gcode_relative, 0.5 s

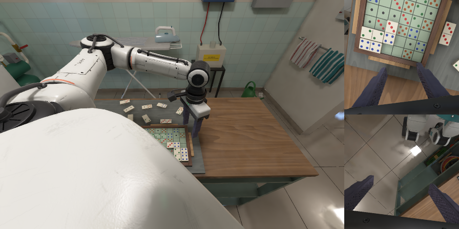R 322 -188 271, 0 0 -100, 0 100 0, 128. L 409 267 89, 0 0 -100, 30 95 0, 68. Base. Head 49 46. Camera 123 60 532, 46 52 -72, 75 -66 0

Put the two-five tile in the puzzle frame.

T2 G91 G1 X17.7 Y29.2 Z4.5 A0.0 B0.1 C7.1 S42.5
